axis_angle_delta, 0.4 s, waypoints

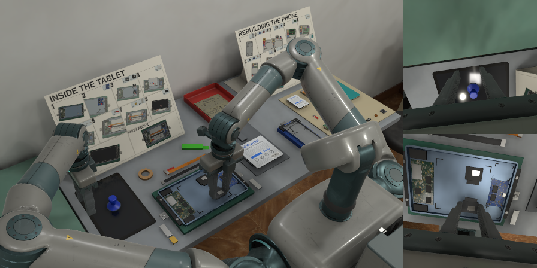R 422 9 39, 0 0 -100, -1 -100 0, 39. L 581 373 69, -1 0 -100, 100 0 -1, 50. Camera -208 574 1022, 59 -46 -66, -59 -81 3

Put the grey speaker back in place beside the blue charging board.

right position: -1.4 -6.3 0.4; rotation: -0.14 0.07 0.99 0.5; gripper: 2.9
left position: 0.0 -0.1 0.0; rotation: 0.56 -0.71 -0.43 0.1
